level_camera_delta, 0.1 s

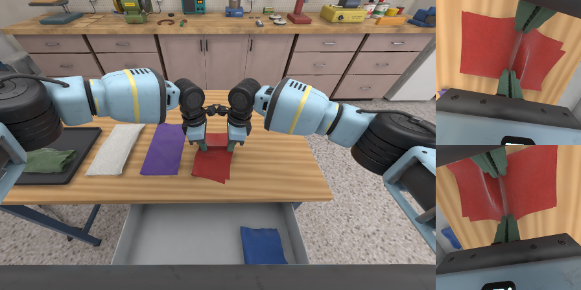R 43 449 386, -13 99 0, 1 0 100, 3. L -50 451 390, 14 99 0, -1 0 -100, 3. Base. Head 0 49. Camera 1355, 0 75 66, 100 0 0

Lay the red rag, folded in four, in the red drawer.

R502479499500500500503 L499480500500500500503 B500500500
